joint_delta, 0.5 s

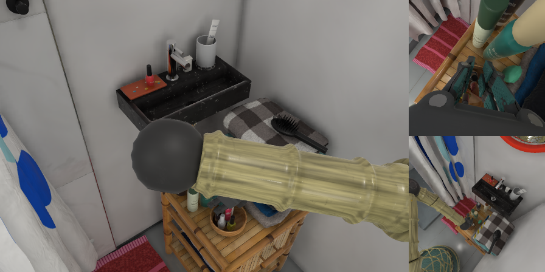R joints 102 -6 -37 129 -32 53 -124, 503 -498 627, 38 -18 -91, -43 -90 0, 20. Torso joints 567. Camera 500 157 1594, 7 -70 -71, -99 -13 4

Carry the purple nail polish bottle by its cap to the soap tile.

R509498497507493499502480
